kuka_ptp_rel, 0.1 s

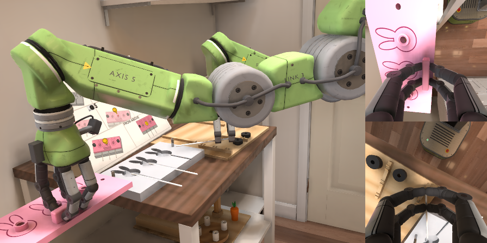R joints -35 -6 50 73 102 165 21, 422 28 46, 0 -5 -100, -46 88 -5, 0, tips 18 -7 130, 18 6 129, -18 7 131, -18 -7 131. L joints 39 15 52 44 58 -143 15, 490 516 91, 4 -1 -100, -100 5 -4, 7, tips 18 11 145, 18 -12 146, -18 -12 146, -18 11 146. Torso joints 750. Base. Camera 29 862 396, 51 -81 -30, -86 -51 -7

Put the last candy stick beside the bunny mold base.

R: PTP_REL {A1 -2.05, A2 3.73, A3 -4.29, A4 0.52, A5 0.54, A6 -0.13, A7 8.52}
L: GRIP(0.0)
